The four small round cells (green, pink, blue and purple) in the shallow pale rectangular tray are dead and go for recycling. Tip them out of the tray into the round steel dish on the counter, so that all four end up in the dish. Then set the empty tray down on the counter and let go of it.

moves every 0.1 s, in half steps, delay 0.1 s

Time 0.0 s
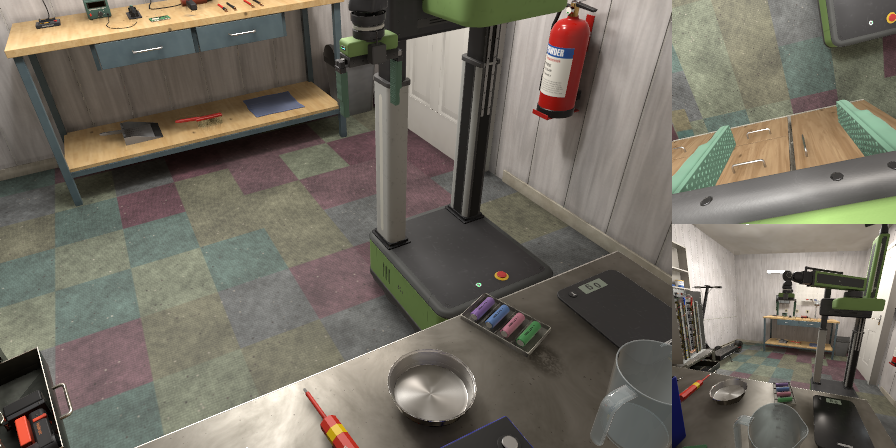C535 R513610515500600500591500541110e529543535

hold
R507500489497508497500
R515500473493520494500
R530498448488538489500
R544496424483556484500
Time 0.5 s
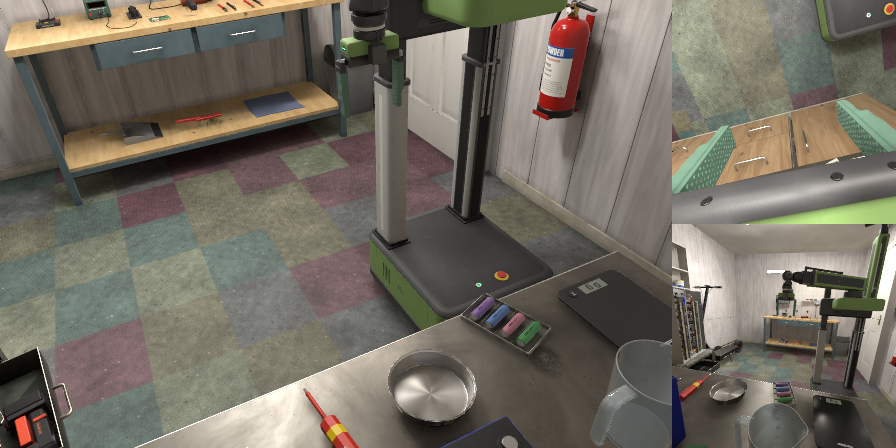C535 R515610512502600497594499533110e529543533

R560492400480574474500
R576486379478590466500
R585478367480602456500
R593470360482606446500
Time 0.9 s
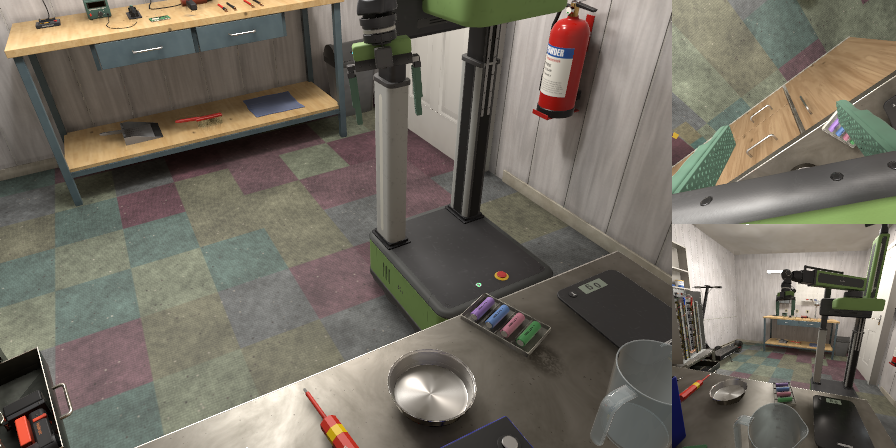C535 R524609497511598485599488496110e531543529

R596462363488608439500
R597456366492606434500
R596450371497602429500
R597444376502598424500
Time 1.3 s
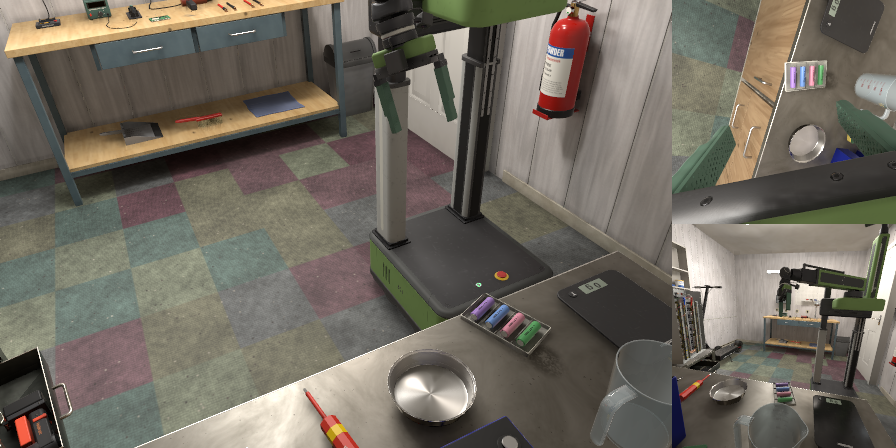C535 R539604475527590467572458445110e533543520

R595438382508594419500
R594434387513590415500
R591430393518586412500
R590426397523582407500
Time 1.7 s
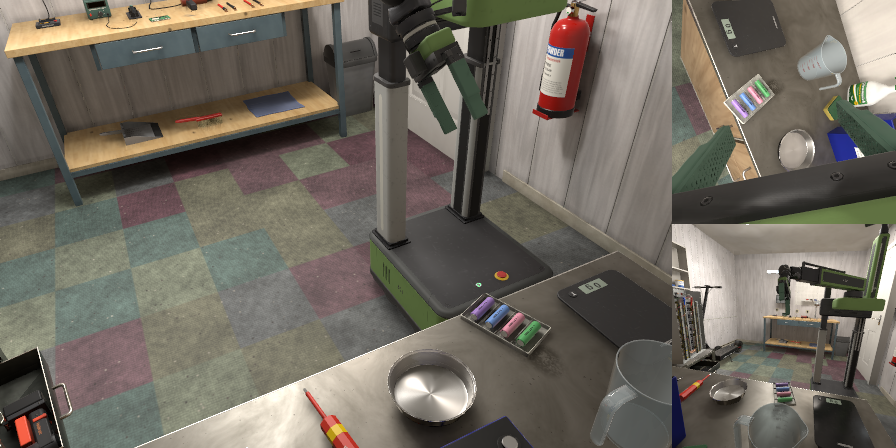C535 R555593455544575451505443418110e538543509

R588422402528578406500
R585418406530572402500
R577422416531562409500
R565430430529552418500
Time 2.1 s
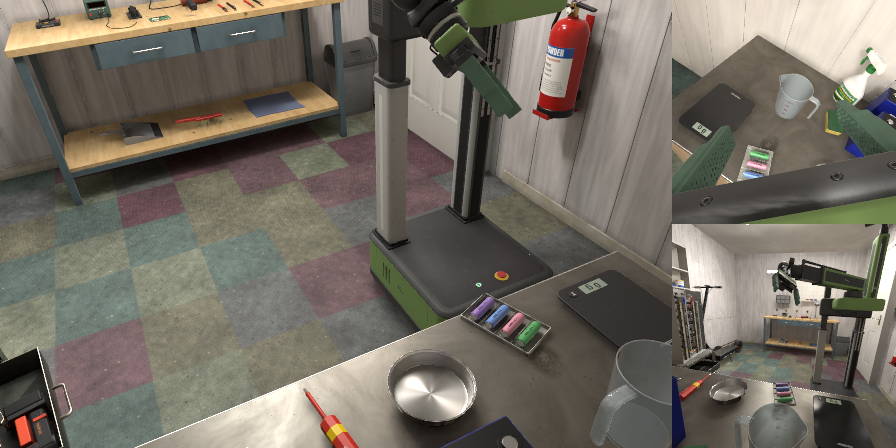C535 R567583441555560441453464419110e541543504

R550444449525538434500
R534458463518526451500
R522470477512516468500
hold
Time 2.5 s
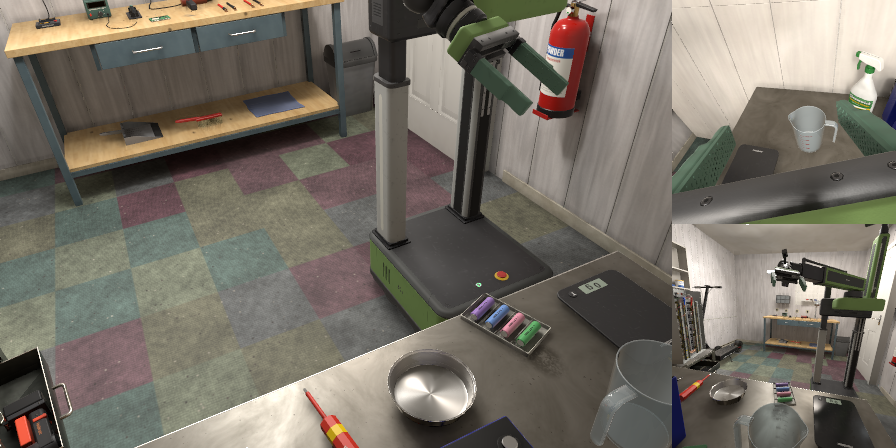C535 R575575432561547436429497430110e544543498

hold
hold
hold
hold
R500500500
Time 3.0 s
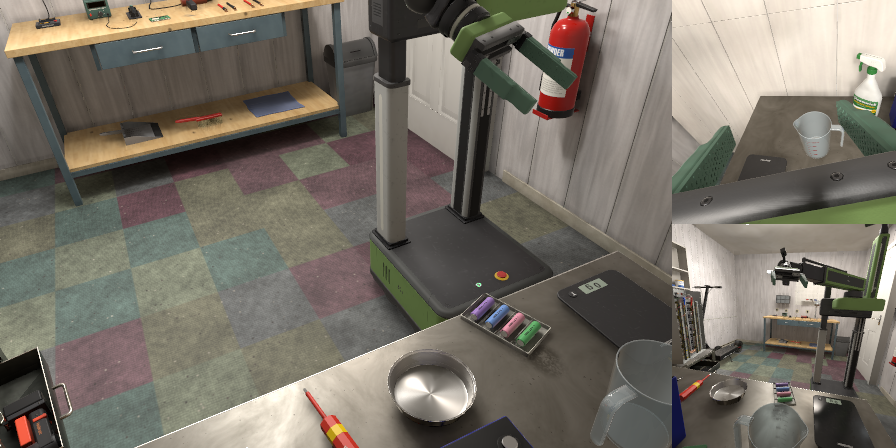C535 R576574432561545435428500431110e545543498

R500504500
R500510500e500510500
R500518500e500520500
R500528500e500530500
R500536500e500538500
R500544500e500546500
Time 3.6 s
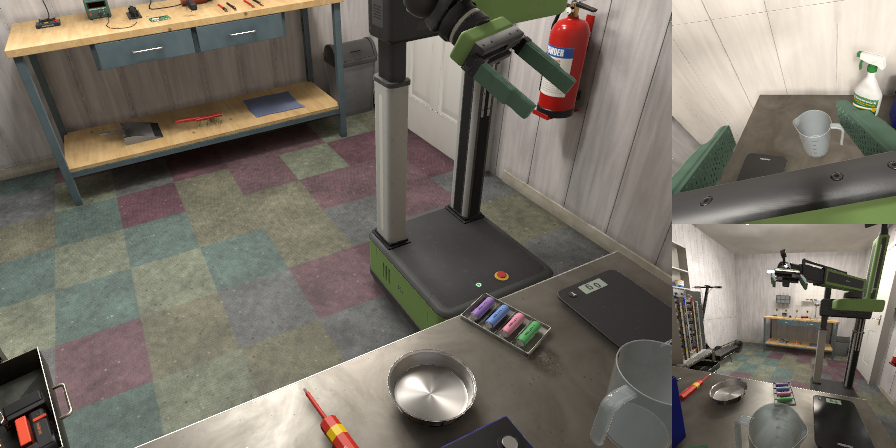C535 R576577432561545435428500431110e545547498

R500552500e500550498
R500562500e500556498
R500570500e501558496
R500572498e503560497
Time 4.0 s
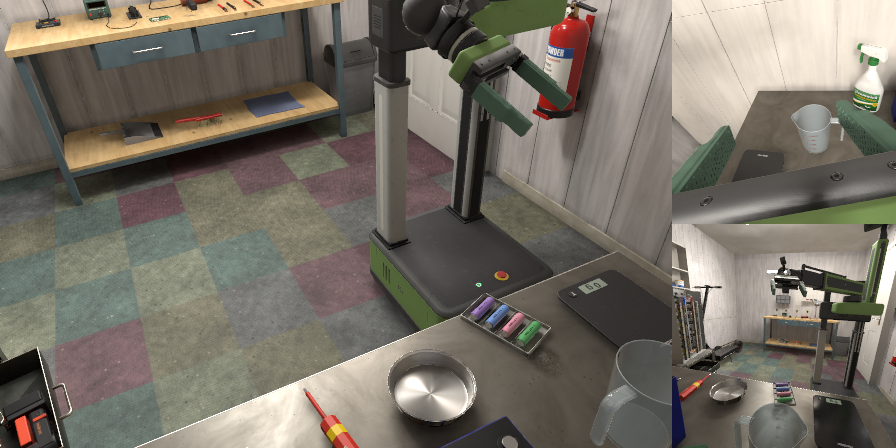C535 R576585432561546436428500431110e545555498

R500568498e500560498
R500566500e500560498
R500568500e500560500
R500566500e500560500
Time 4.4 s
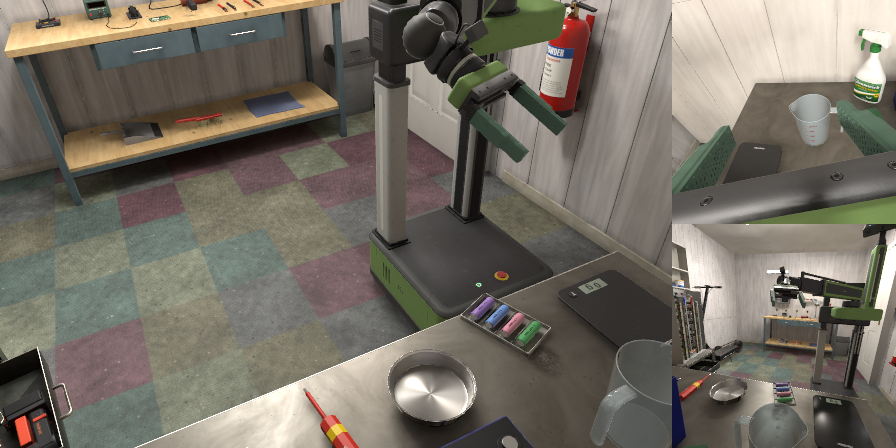C535 R576594432561547436428500431110e545563497

R500568500e500560498
R500566500e500560500
R500566500e500560500
R500566500e500560500
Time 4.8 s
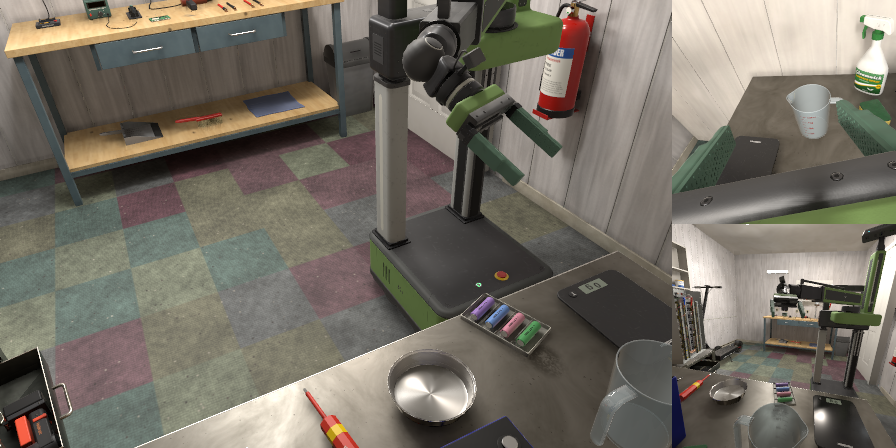C535 R576606432561547436428500431110e545575497

R500566500e500560500
R500568500e500560498
R500568500e500560498
R500566500e500560500
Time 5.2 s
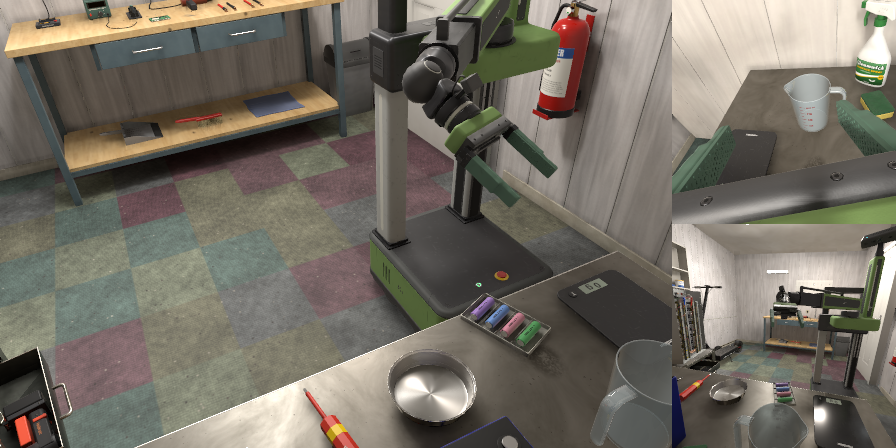C535 R576616432561547436428500431110e545585497

R500566500e500560500
R500566500e500560500
R500566500e500560498
R500568500e500560498
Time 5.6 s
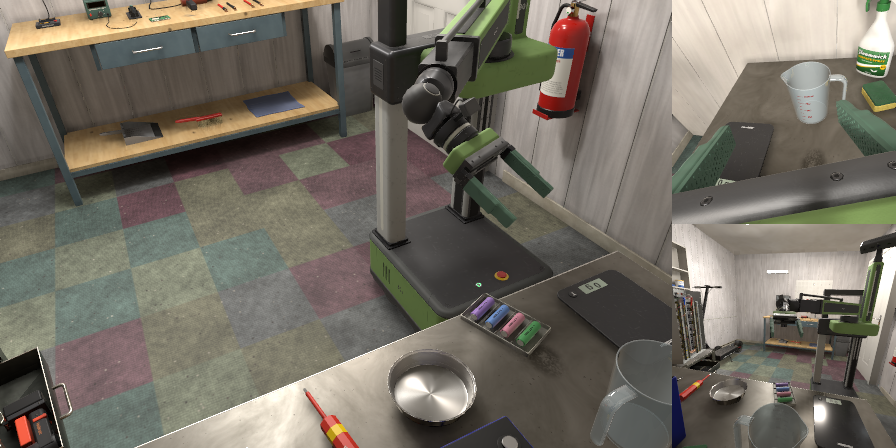C535 R576624432561547436428500431110e545593497

R500564500e500560500
R500564500e500560500
R500564500e500560500
R500568500e500560498
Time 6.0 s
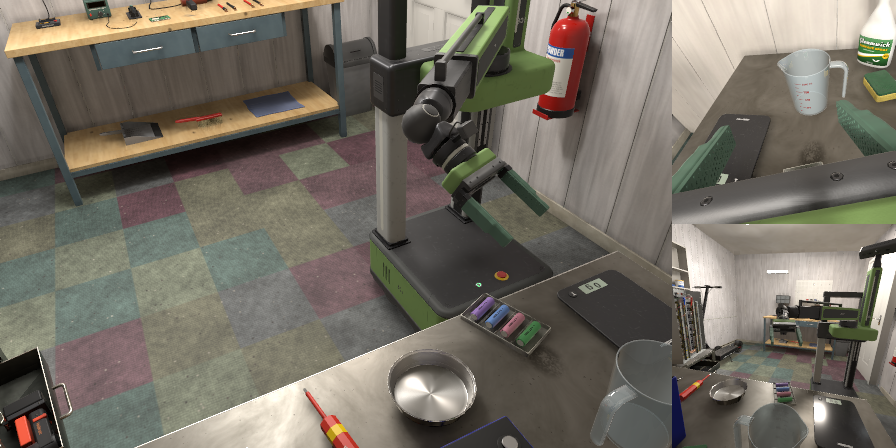C535 R576635432561547436428500431110e545605497

R500568500e500560498
R500566500e500560498
R500566498e500560498
R500566498e500560498
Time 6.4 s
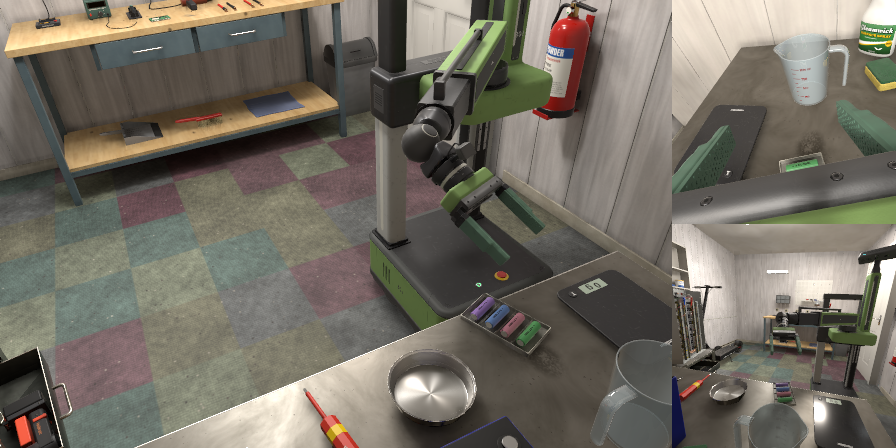C535 R576646432561547436428500431110e545615497

R500566500e500560500
R500566500e500560500
R500566500e500560500
R500566500e500560500
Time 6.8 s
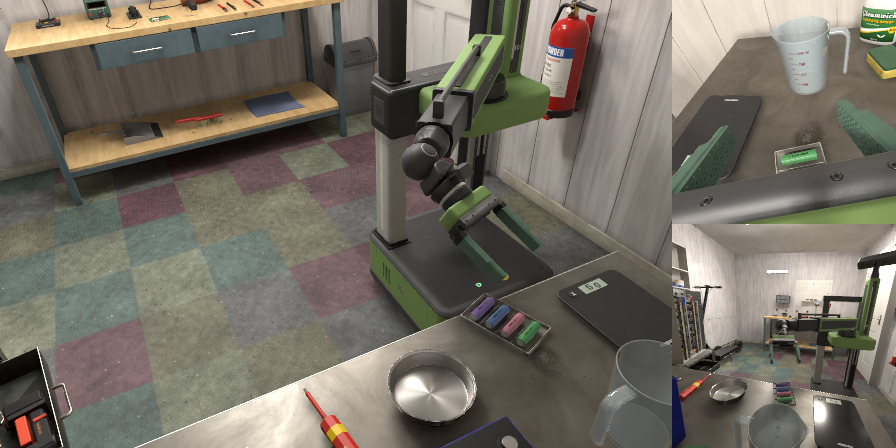C535 R576654432561547436428500431110e545623497

R500564500e500560500
R500562500e500560500
R500558500e498560501
R500552500e498560501
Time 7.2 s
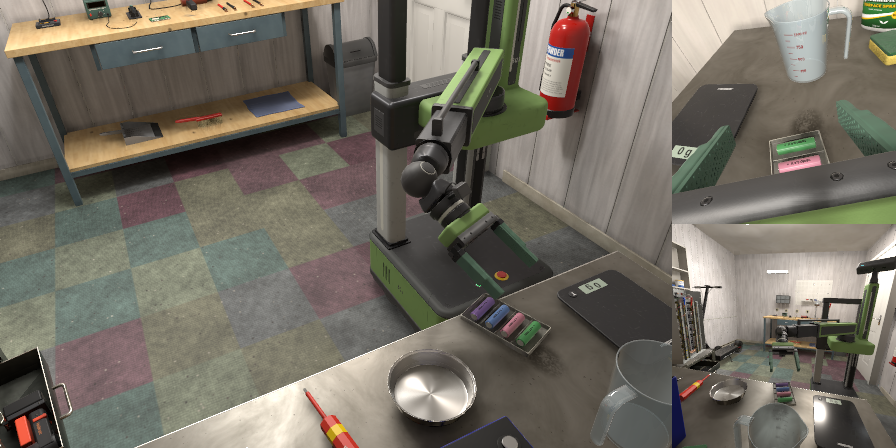C535 R576665432561546436428500431110e545635497

R500544500e498550501
R500534500e498538501
R500524500e498526500
R500514500e500516500
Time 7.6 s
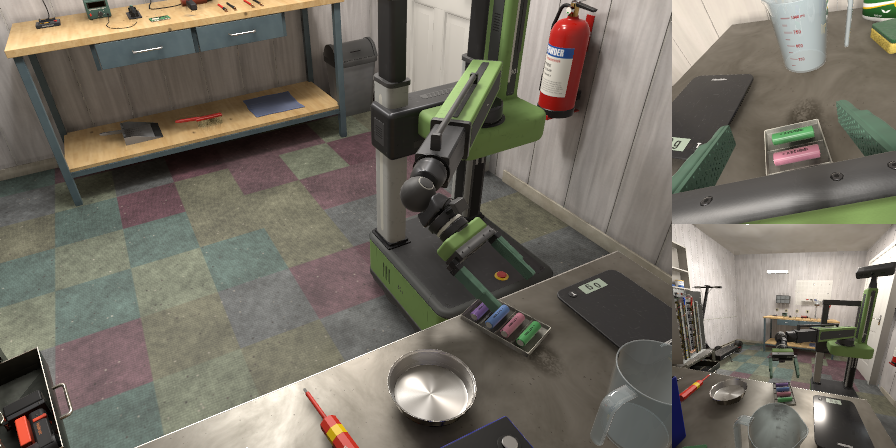C535 R576672432561545435428500431110e545642498

hold
hold
hold
R500514498505500503500
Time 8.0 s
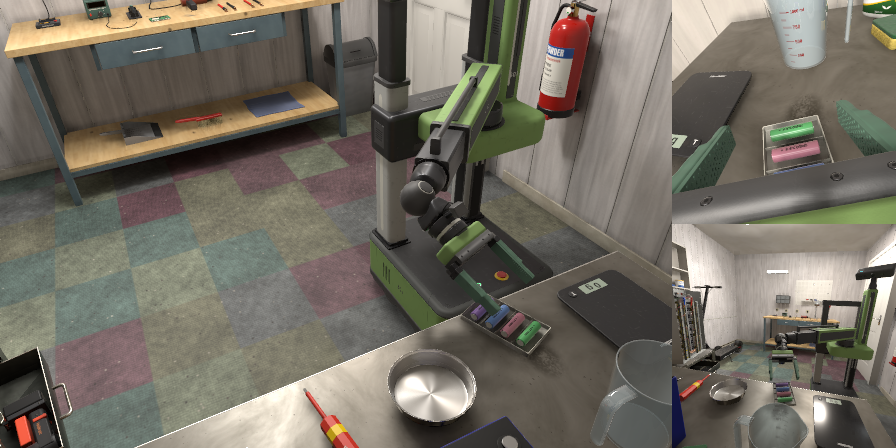C535 R576673432561545435428500431110e545643498

R501528496510500509500
R500546494515500516500
R500556494520498519500
R497564495523498522500
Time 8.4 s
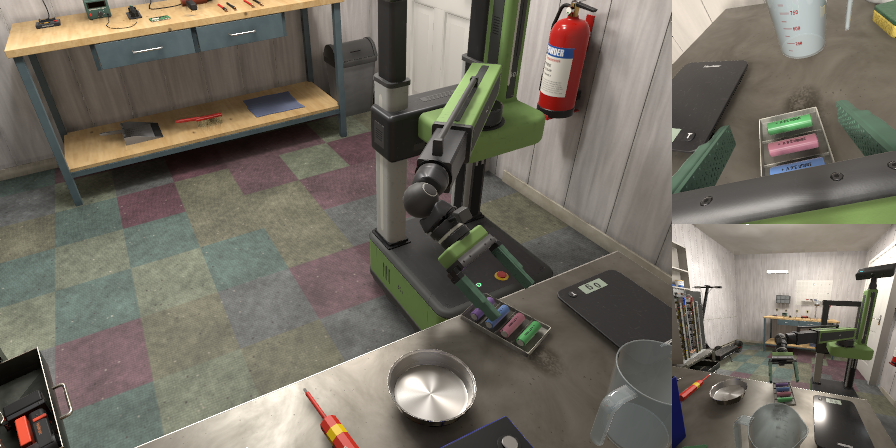C535 R576678431559552438428500431110e546643496

R498564500525500523500
R498558501523500522500
R497550503520500519500
R495538503515500516500
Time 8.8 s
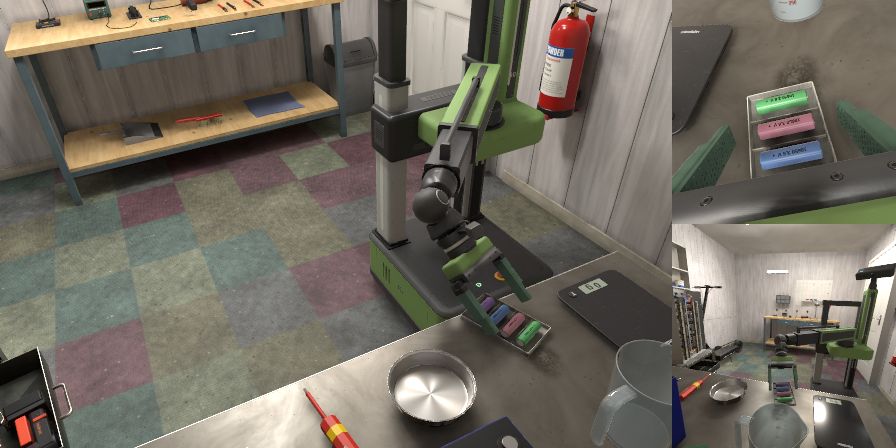C535 R575688431552567447428500431110e550643490

R497528503512500511500
R500516502506500508500
hold
R500504500
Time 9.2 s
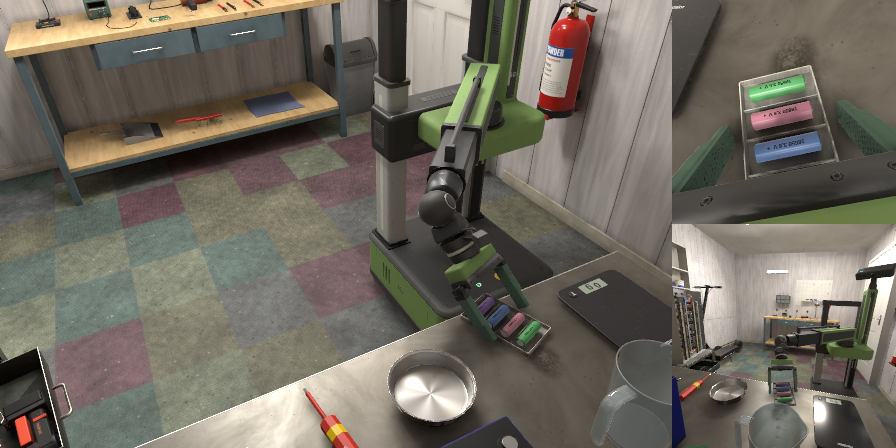C535 R575692431548572450428500431110e552643488

hold
hold
R500500500500500500494
hold
R500500500500500500494
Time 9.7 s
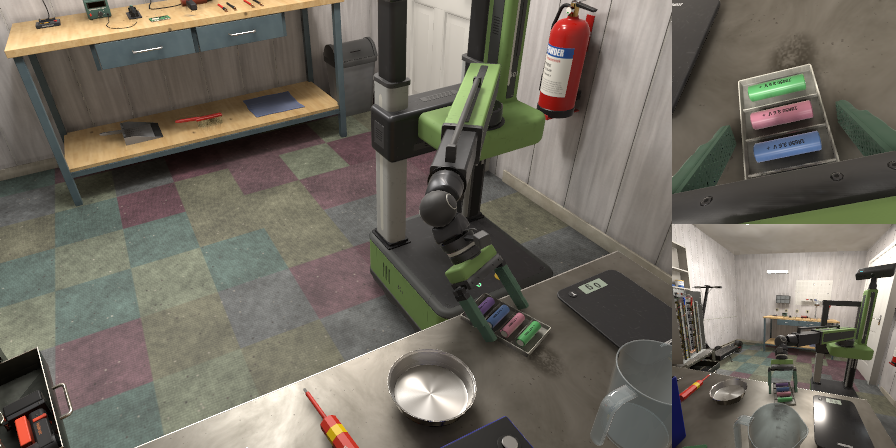C535 R575692431548573451428500431104e552643488

hold
R500500500500500500494
hold
R500500500500500500494
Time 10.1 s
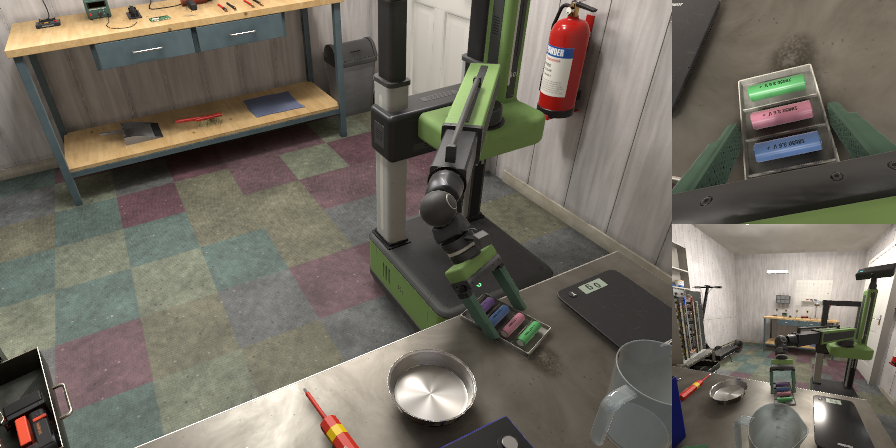C535 R575692431548573451428500431092e552643488

hold
R500500500500500500494
hold
hold
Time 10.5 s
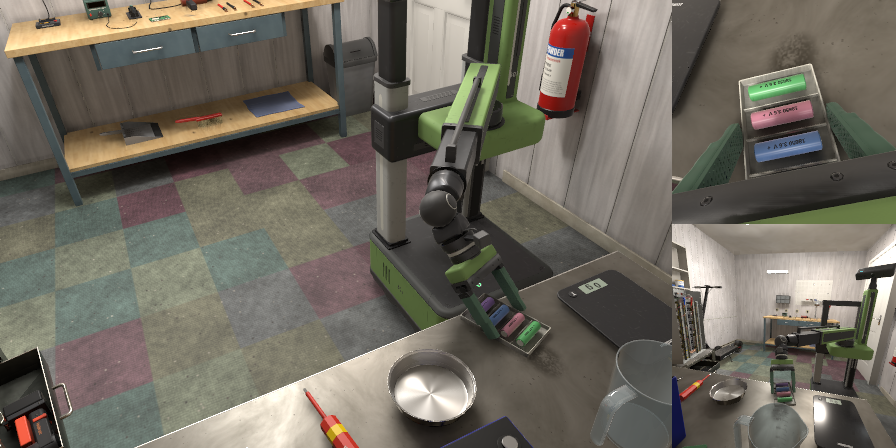C535 R575692431548573451428500431089e552643488

hold
R500496500
R500488500e498488500
R500472500e498474500
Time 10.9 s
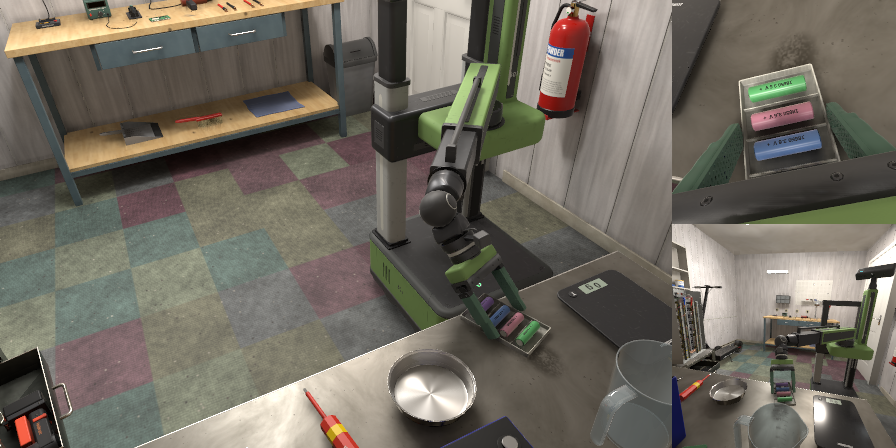C535 R575692431548573451428500431089e552643488

R500454500e498458501
R500438500e497446503
R498424500e492440506
R498426500e494440507
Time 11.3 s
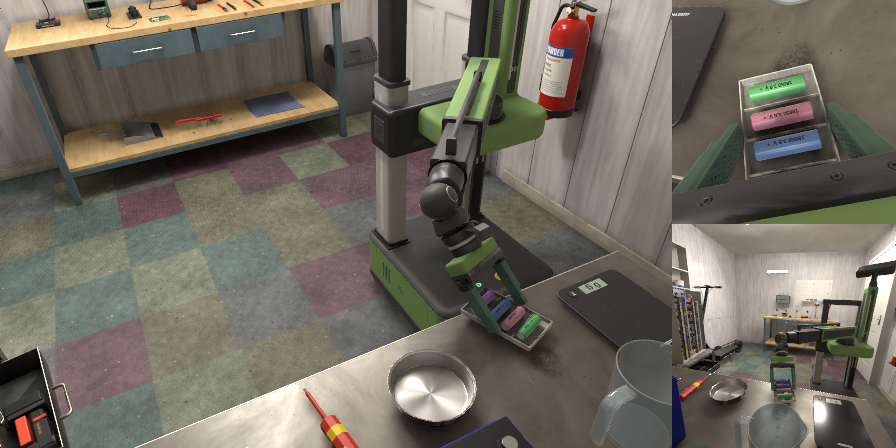C535 R575685431548572450428500431089e551635488

R500426500e497438505
R502428500e499440504
R502430500e499440504
R500432500e500440502
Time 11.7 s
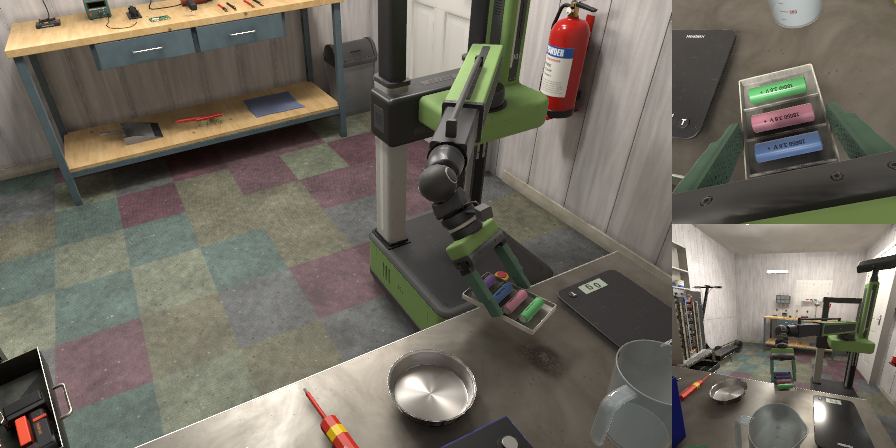C535 R575674431549571449428500431089e551625489

R500432500e498440501
R500430500e498440501
R500434500e500440500
R500444500e503440497
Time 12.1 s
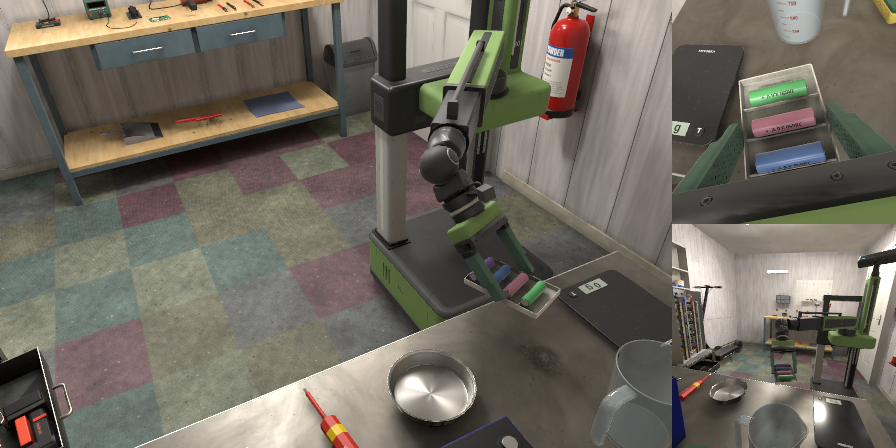C535 R575664431549571450428500431089e551615488

R500460500e503454495
Re503474497
hold
hold
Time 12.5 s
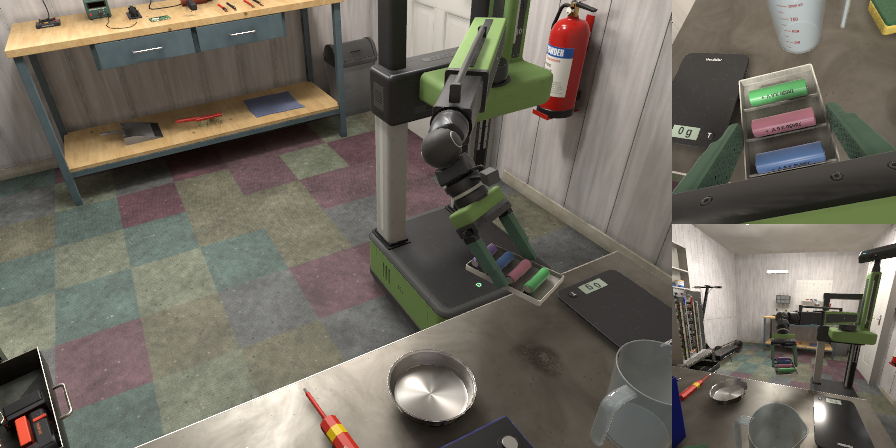C535 R575658431548573451428500431089e552609488

hold
R484500492500496502500
R466502481497490503500
R442504467497484505500
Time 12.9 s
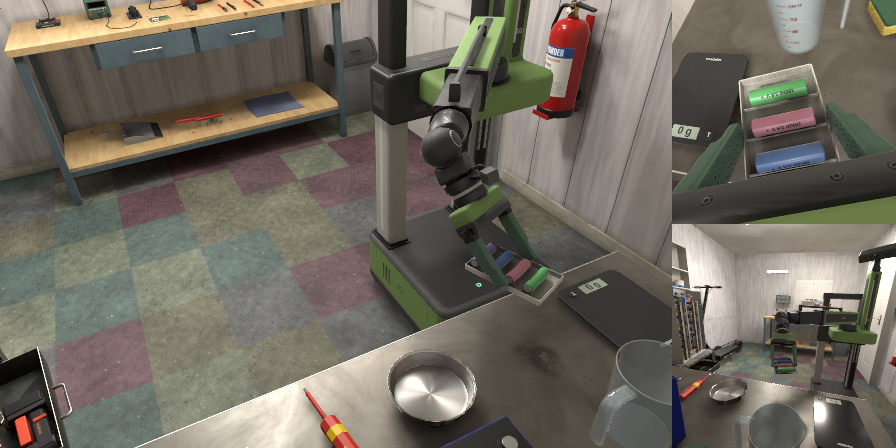C535 R574658431548573451429499430089e551609487

R422508456495478511500
R402514445496472517500
R386522437494468523500
R377526432493466529500
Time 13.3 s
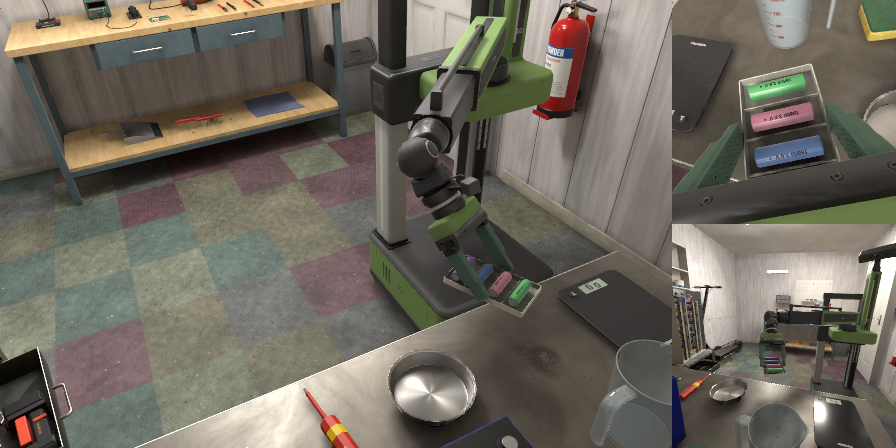C535 R559660422549576457441492420089e536609474

R373528429489468534500
R373528429488470538500
R375526430486472540500
R377524432485474542500
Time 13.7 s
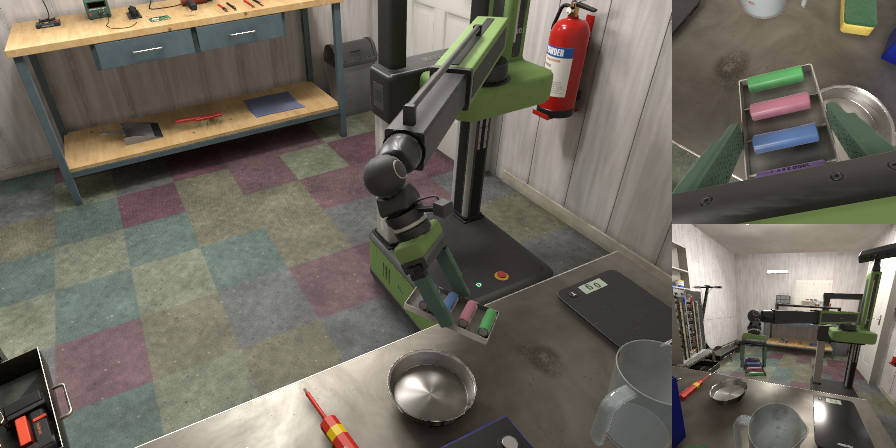C535 R541664413542582460456480412089e526609463

R381520433484476541500
R395514441484480539500
R412508449485484533500
R433504463489488526500
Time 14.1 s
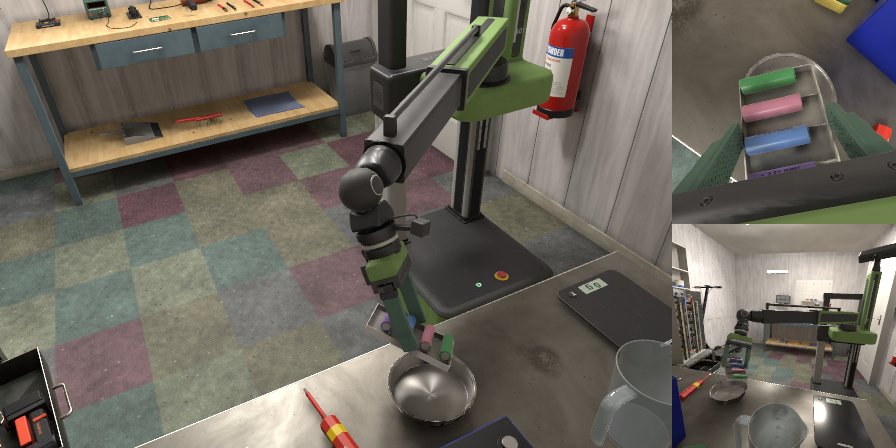C535 R523667403529586458474465410089e516609454

R451500473491492520500
R469500484
hold
hold
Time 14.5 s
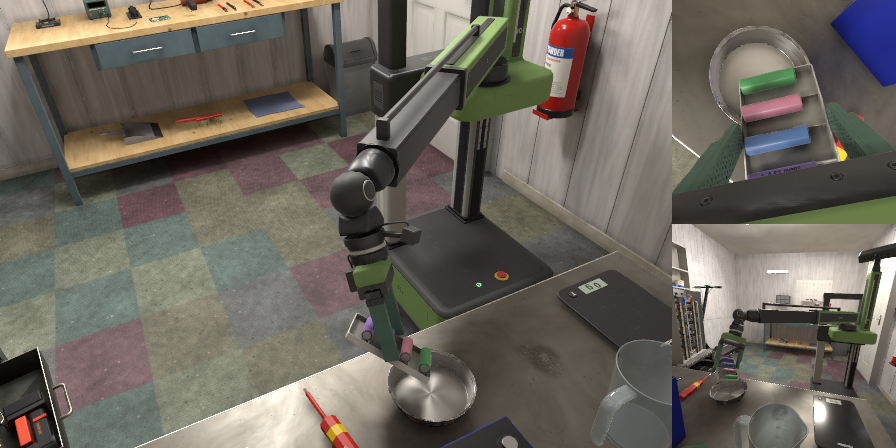C535 R515667398522587455482459411089e512609451

hold
hold
R502508500504504507500
R506518500511508515500
R510526500518512525500
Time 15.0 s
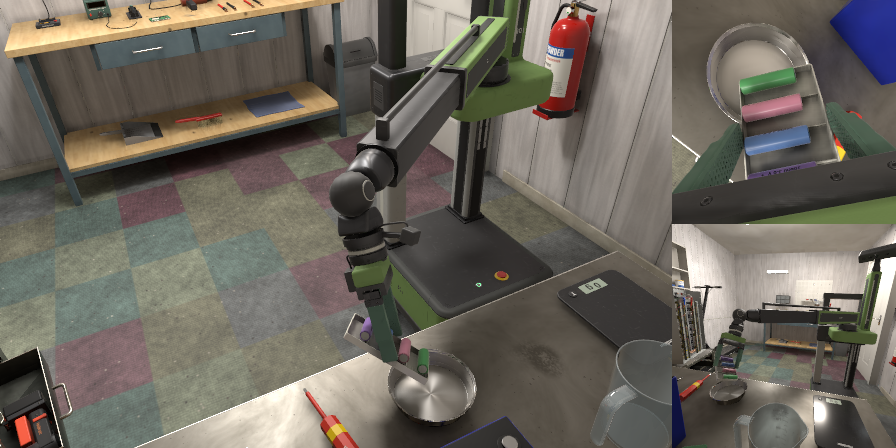C535 R515668398519588456482459411089e514609449

R513528499521514532500
R513524499522516536500
R512516501521516540500
R508508502517514539500
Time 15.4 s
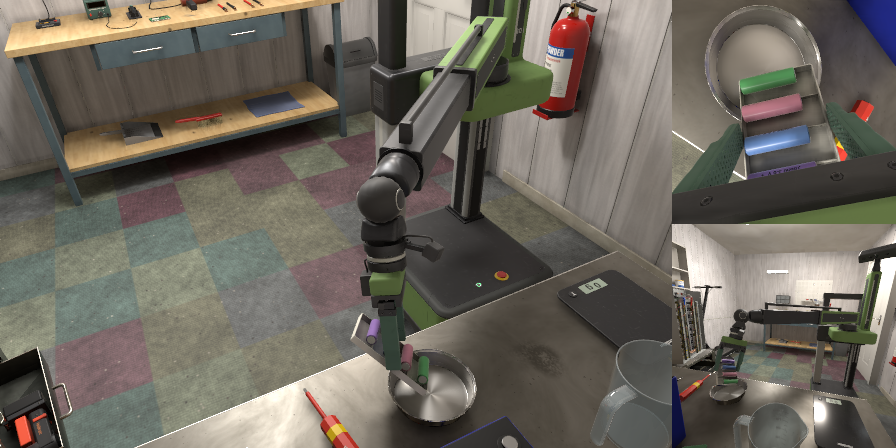C535 R517672398501594466482466408089e528609443

R508502502514512534500
R504498501511510530500
R502496500509508523500
R502494500506504518500
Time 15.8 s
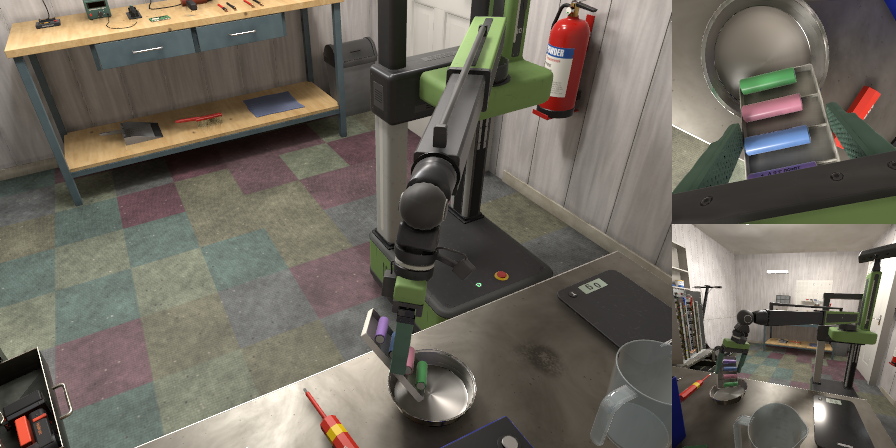C535 R517673398483595473481470406089e537609440

R502494500505504514500
R502494500503504511500
R502494500503504511500
R504490501502504515500
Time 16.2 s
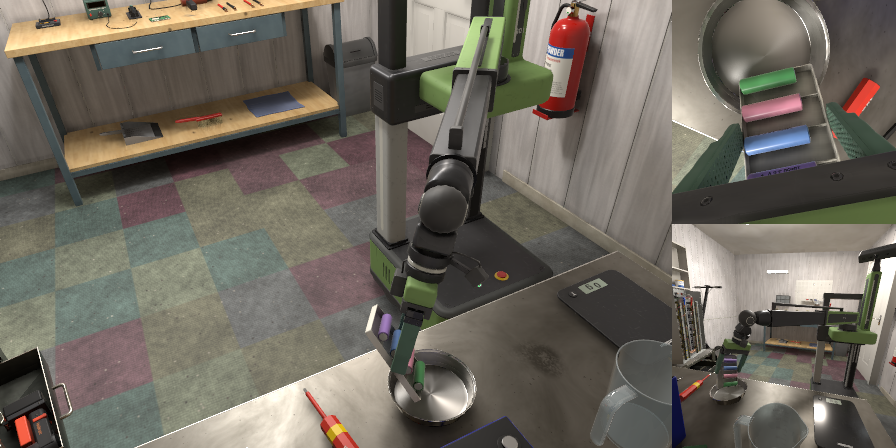C535 R518672398473594477481472406089e544609437

R504486501505506522500
R506478501505508530500
R508468502507510539500
R514458501506512543500
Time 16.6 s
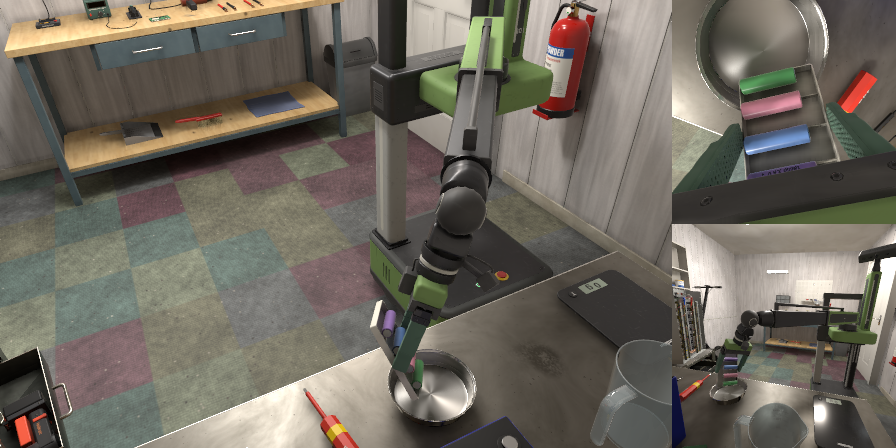C535 R518670398461590481481472406089e553609435

R520448501505514545500
R525442500501514544500
R527438500500514543500
R525442500499512539500
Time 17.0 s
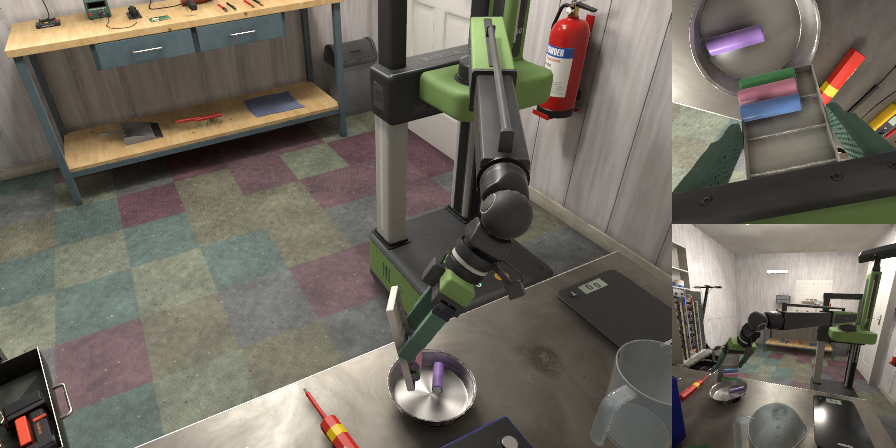C535 R521662399440579487481470406089e568609432

R520448501498510533500
R514456501498508526500
R512464501499506522500
R508476502
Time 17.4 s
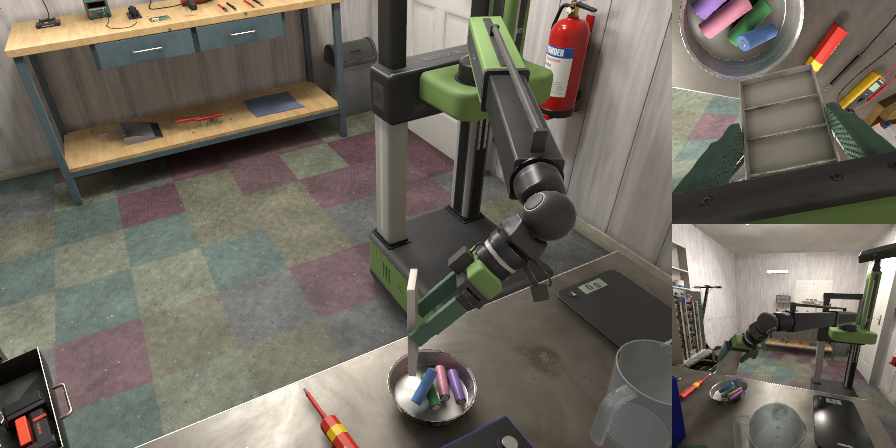C535 R524655399428568490482467408089e576609430

hold
R502496500499502504500
hold
hold
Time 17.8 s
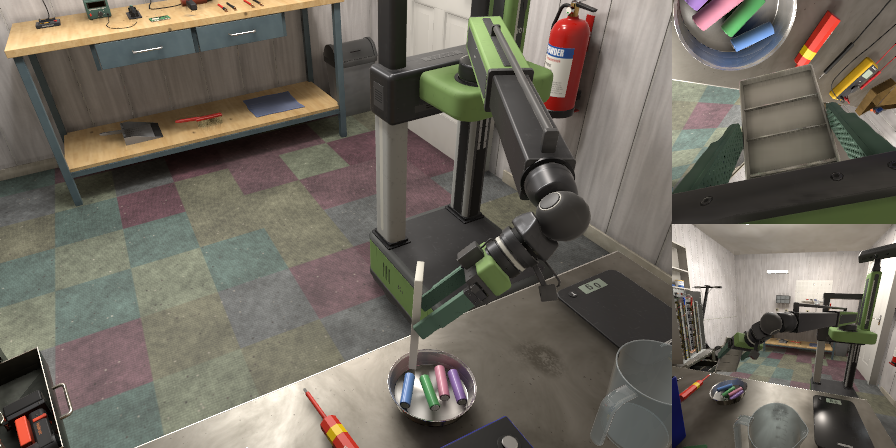C535 R525652399423563491482465408089e580609430

hold
R507506504493500494500
R515512506486500490500
R526520513475500484500
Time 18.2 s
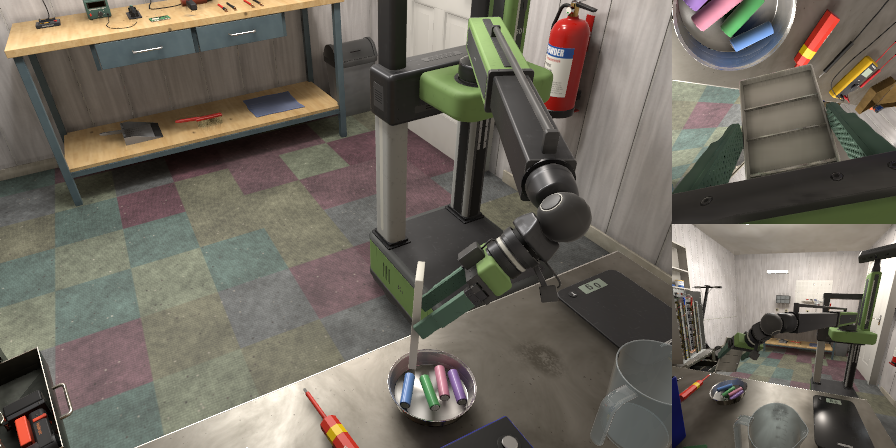C535 R526652399424564490481464409089e580609431

R535526517467502475500
R548530524456500469500
R561528530450498463500
R570522534445494457500
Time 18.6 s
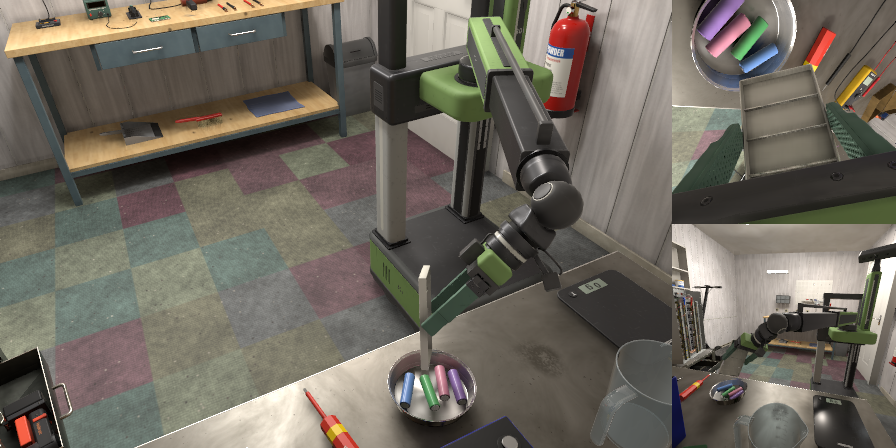C535 R531656402432570478476450417089e580609444

R577516538445492455500
R584512542449488450500
R590512545456484446500
R594516546468482438500
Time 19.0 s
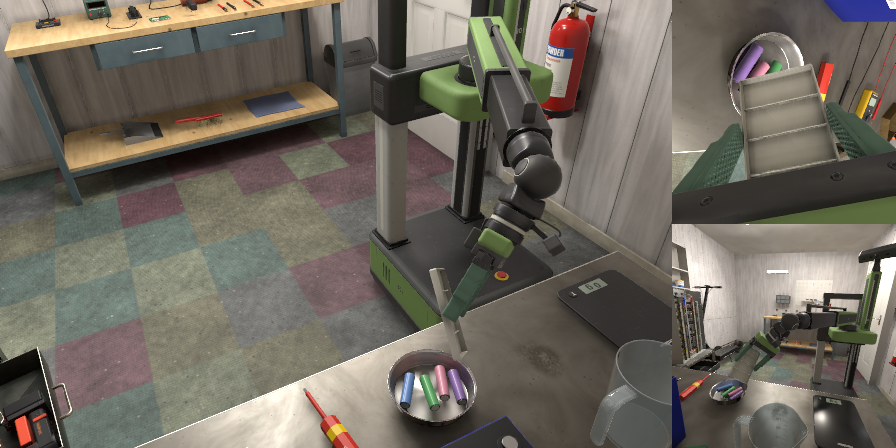C535 R544659408452574453464435433089e579609467

R594522546479482435500
R590524543491484430500
R583524539499484428500
R578518536506486427500
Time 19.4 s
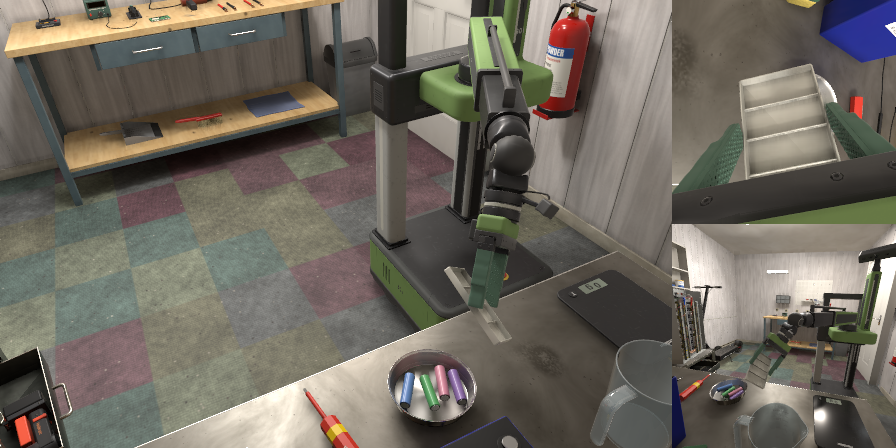C535 R557662414479578441450440437089e575609478

R570508532512490427500
R567496529514492427500
R563484528514494427500
R554476524513496433500
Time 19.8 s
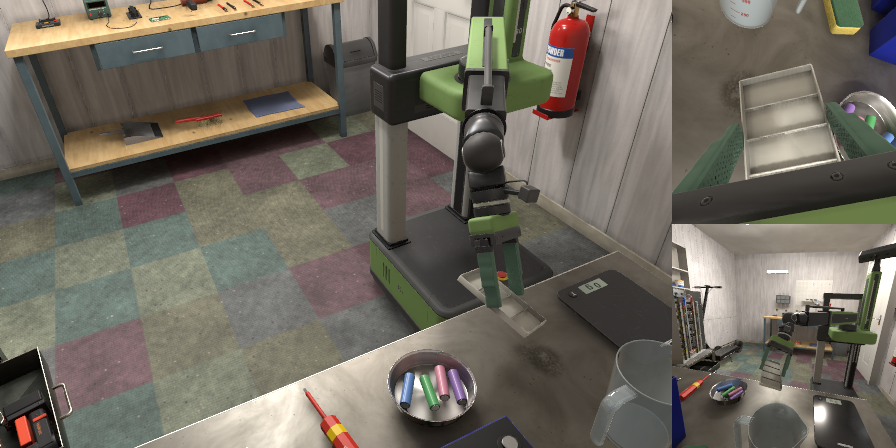C535 R570664420519581445433469432089e562609481

R546470522512498443500
R533470516509498455500
R524474510506500467500
R515482506
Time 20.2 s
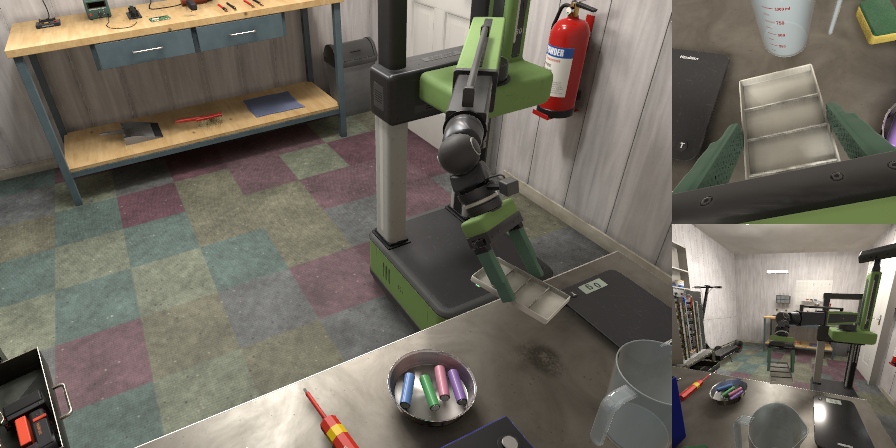C535 R577659423543575449428495431089e555609481

R508490502502500490500
hold
hold
R500500500
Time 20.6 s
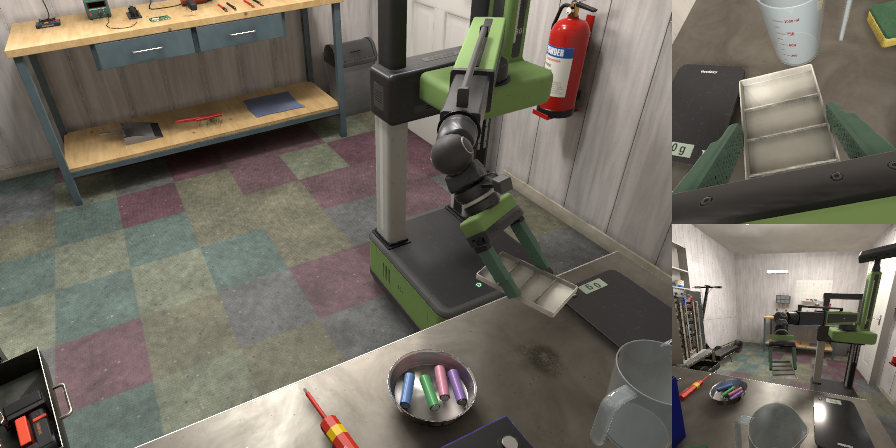C535 R578658424548572450428500431089e554609481

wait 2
R500508500e500506500
R500520500e500520500
R500536500e500536500
R500552500e502548499
